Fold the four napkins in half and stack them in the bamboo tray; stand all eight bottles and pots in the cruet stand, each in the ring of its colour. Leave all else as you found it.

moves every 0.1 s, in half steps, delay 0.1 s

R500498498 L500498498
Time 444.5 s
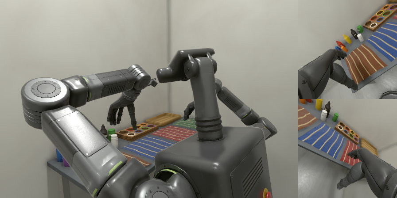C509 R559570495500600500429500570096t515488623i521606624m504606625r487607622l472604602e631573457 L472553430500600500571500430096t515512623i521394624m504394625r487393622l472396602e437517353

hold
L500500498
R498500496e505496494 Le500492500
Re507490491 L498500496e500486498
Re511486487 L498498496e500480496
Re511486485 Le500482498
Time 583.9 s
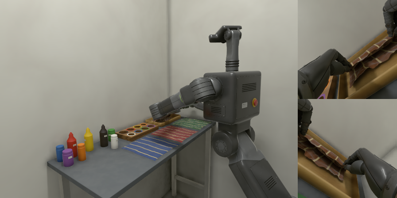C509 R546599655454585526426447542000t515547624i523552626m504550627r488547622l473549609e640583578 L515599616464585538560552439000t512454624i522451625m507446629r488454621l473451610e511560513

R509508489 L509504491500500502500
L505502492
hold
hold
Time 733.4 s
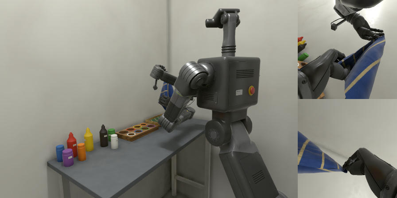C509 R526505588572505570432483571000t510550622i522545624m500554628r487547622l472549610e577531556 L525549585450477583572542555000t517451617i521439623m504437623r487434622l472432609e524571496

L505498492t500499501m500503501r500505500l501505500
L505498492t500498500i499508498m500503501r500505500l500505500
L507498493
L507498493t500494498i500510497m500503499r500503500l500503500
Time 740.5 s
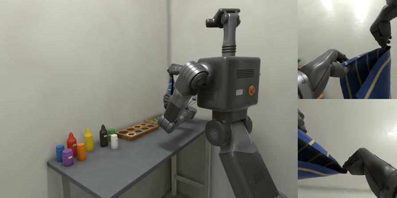C509 R542508605478531593405471487000t510550622i522545624m500553628r487547622l472549610e635541585 L531548588458487590572555541000t516449620i523443626m504446624r487449622l473448609e523572494

R516506519485480507500 L500494504482506500500
R516508519485480507500 L500494504482506500500
R514506519485478509500 L500494504484504499500
R514508521485478507500 L500494504484504499500
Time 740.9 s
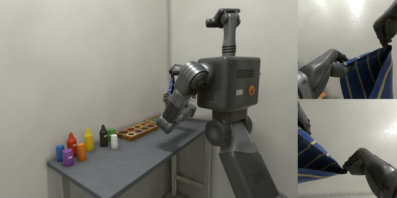C509 R544510608466537586408466479000t510550622i522545624m500553628r487547622l472549610e646542585 L531548589462497592574559533000t516449619i523442626m504446624r487449622l473448609e520572492

R514508521485478507500 L500494504484506499500
R514508521485480507500 L499492506484506499500
R514508521485480507500 L499492506484506499500m500506497
R512508519485480507500 L499492506484504499500
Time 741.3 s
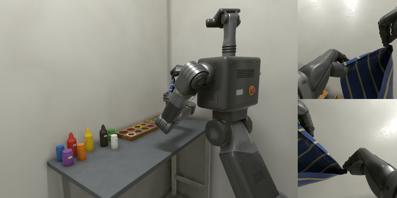C509 R546512612453543577414459470000t510550622i522545624m500553628r487547622l472549610e657539585 L532547591465507593575561524000t516448619i523442626m504447624r487449622l473448609e519571492

R512508519485480507500 L500494504484506501500i496520492
R512508521484486505500 L499494506482506502500r500501500
R512506521482494502500 L497492506479508506500t503482490e478490504
R510506521480500500500e514486503 L497490508477508508500e477486506
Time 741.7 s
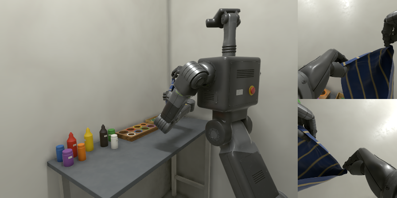C509 R549514617443549566419453466000t510550622i522545624m500553628r487547622l472549610e663536585 L532547593468518593576564513000t513448619i518442626m503447624r487450622l473448609e516570492

R508508519480502500500e508486503 L497490508477508510500i502521491m501507497
R508508521480502500500 L497488508477508508500
R508510521480500500500 L497490508477508510500
R508510523480500500500 L497488508477506510500i499521491l500501500
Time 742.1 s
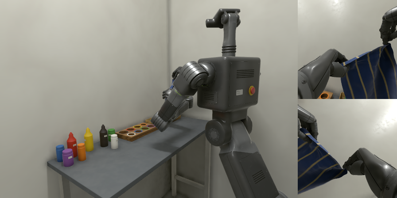C509 R550516621444558559419448473000t510550622i522545624m500554628r487547622l472549610e665534585 L531546595472531591572569499000t515448619i521442626m503447624r487450622l473448609e512568493

R508510523480502500500 L497488510477506510500t504482490
R508510523478502500500 L497486510475508508500r500501500
R508508523478500500500 L497488510475508508500
R508510523480500500500 L497486510477508508500
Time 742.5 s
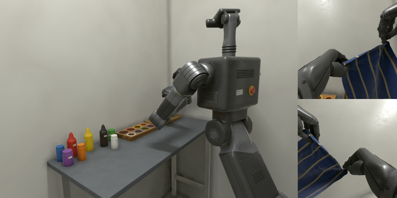C509 R552519626444565551419445481000t510550622i522545624m500554628r487547622l472549610e665533586 L531544597474544586567572484000t515447619i521442626m503448624r487450622l473449609e510565495

R506510521480502500500 L497488510477508508500
R506512519480502500500 L497486512477508508500e482472521
R506510519480500500500 L497486512477508510500
R506512519480500500500 L497486510477508510500
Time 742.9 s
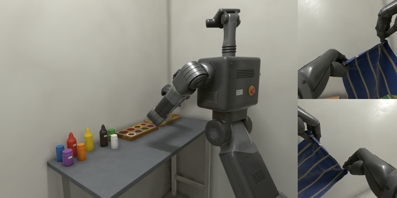C509 R554522630444572542419442490000t510550622i522545624m500554628r487547622l472549610e664533586 L531543600475555580562572469000t515447619i521442626m503448624r487451622l473449609e507560498

R504510518480502498500 L497486510477508508500
R505512516480506498500 L497486510477506506500
R505510514482512500500 L499486510477506506500
R505512512484516501500 L499486508477506506500
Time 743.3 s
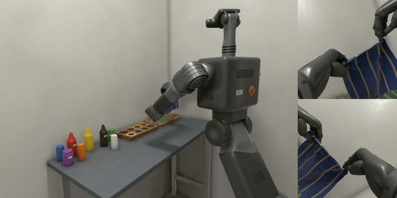C509 R555525634445577533418442499000t510550622i522545624m500554628r487547622l472549610e663533586 L530541602476566572556570455000t515447619i521442626m503448624r487451622l473449609e505555502

R503512512484520499500 L499484508477506506500
R503512512486522499500 L499484508480506504500
R501512512486522499500 L497486510480506504500
R503512510486522499500 L497484510480506504500
